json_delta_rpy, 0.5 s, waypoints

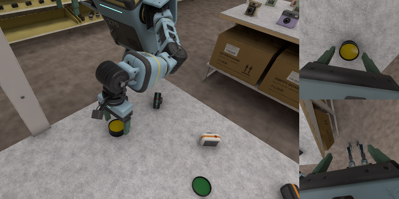R 431 32 282, 0 0 -100, 0 -100 0, 110. L 599 478 37, 0 0 -100, 0 -100 0, 83. Camera 865 795 551, -59 -41 -69, -62 78 6

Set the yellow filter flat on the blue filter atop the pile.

{"left": {"position": {"x": -0.1, "y": -0.2, "z": 58.8}}}
